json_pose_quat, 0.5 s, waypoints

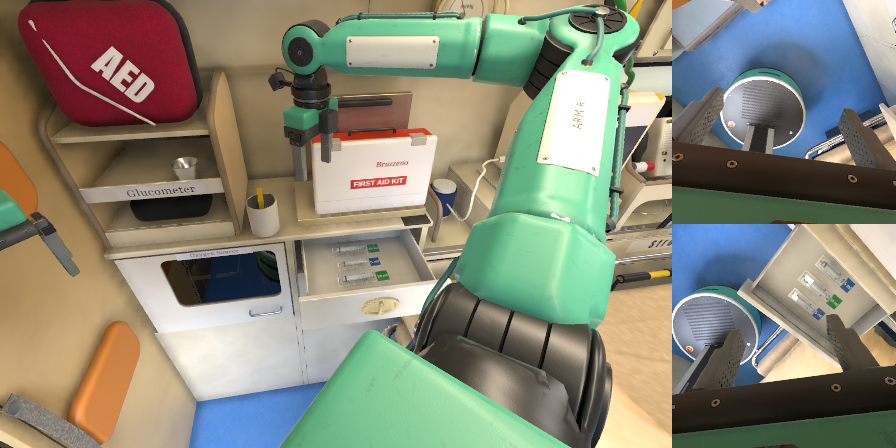R 473 -506 378, 0 1 -100, 9 -100 0, 78. L 575 -41 366, 0 0 -100, 0 -100 0, 110. Camera 104 -72 680, 46 -63 -62, -81 -59 0
{"right": {"position": [0.473, -0.506, 0.378], "rotation": [0.002, -0.999, -0.045, -0.001], "gripper": 0.078}, "left": {"position": [0.575, -0.041, 0.366], "rotation": [0.001, -1.000, 0.000, 0.000], "gripper": 0.110}}

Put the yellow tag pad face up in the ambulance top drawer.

{"right": {"position": [0.617, -0.517, 0.301], "rotation": [0.005, -0.940, -0.342, -0.014]}, "left": {"position": [0.577, -0.041, 0.365], "rotation": [0.001, -1.000, 0.000, 0.001]}}
